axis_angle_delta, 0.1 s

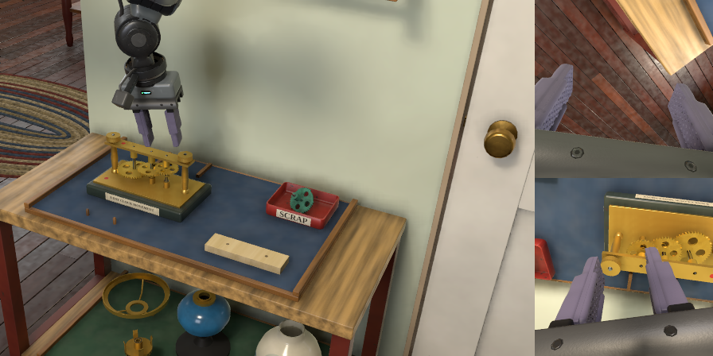R 340 -414 175, 18 -11 -98, -18 97 -14, 42. L 393 -11 218, -2 -16 -99, -79 -60 11, 94. Base. Camera -637 -917 723, 83 26 -50, 33 -94 6

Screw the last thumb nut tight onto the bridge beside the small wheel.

right position: -3.0 1.7 1.8; rotation: -0.32 -0.07 0.94 24.4
left position: 0.0 0.0 0.0; rotation: 0.51 -0.84 0.18 0.1
